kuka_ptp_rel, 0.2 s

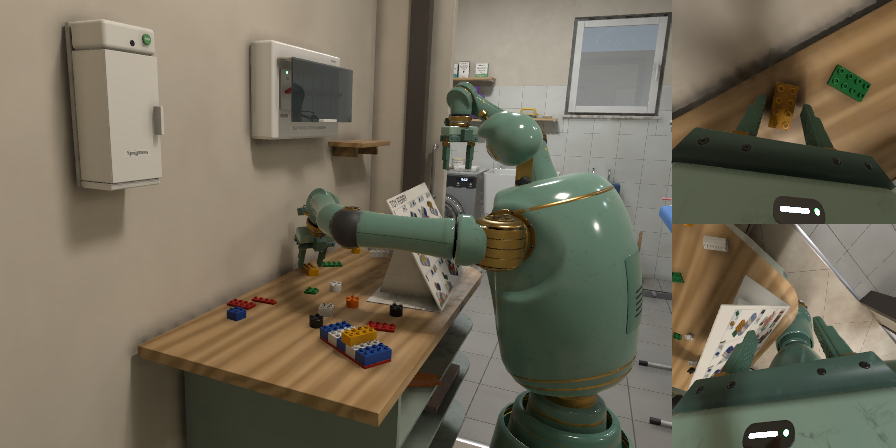R joints 164 50 -103 98 -112 151 19, 432 -270 1140, 0 1 -100, -49 -87 0, 77. L joints 109 23 -90 70 -119 80 -6, 722 102 853, 35 -21 -91, -52 -85 0, 49. Torso joints 156. Base. Camera -188 1291 1276, 56 -81 -20, -82 -57 2

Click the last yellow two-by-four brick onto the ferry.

L: PTP_REL {A1 -1.03, A2 0.06, A3 -0.18, A4 0.27, A5 -0.45, A6 -1.05, A7 0.72}
